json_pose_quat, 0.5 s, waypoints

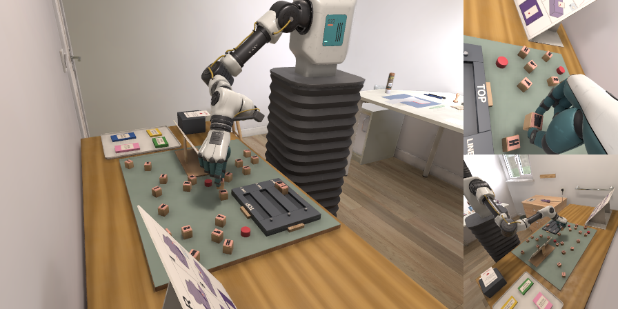R 423 -530 96, 0 0 -100, 86 -51 0, 10, tips 15 29 124, 16 63 125, 7 44 63, -10 43 56, -22 42 51. Base. Camera 1138 -700 534, -86 25 -44, 27 96 2
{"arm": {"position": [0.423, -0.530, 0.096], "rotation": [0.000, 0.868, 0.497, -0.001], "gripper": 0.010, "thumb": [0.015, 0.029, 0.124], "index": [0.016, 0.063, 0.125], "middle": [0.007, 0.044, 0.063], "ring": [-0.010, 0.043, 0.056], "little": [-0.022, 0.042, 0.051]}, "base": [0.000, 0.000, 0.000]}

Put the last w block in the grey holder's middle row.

{"arm": {"position": [0.423, -0.447, 0.094], "rotation": [0.001, 0.974, 0.225, -0.001], "gripper": 0.000, "thumb": [0.015, 0.042, 0.121], "index": [0.018, 0.049, 0.121], "ring": [-0.011, 0.043, 0.056]}}
